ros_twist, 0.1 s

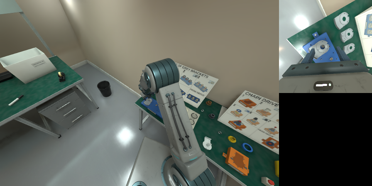R 518 304 88, 34 -11 -93, 69 -64 33, 74. Base. Camera -5 180 768, 60 25 -76, 39 -92 0

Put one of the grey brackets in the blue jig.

twist: {linear: {x: 0.018, y: -0.003, z: -0.022}, angular: {x: 0.47, y: 0.35, z: -1.28}}
gripper: {position: 0.074}
cmd_vel: {linear: {x: 0.000, y: 0.000}, angular: {z: 0.00}}
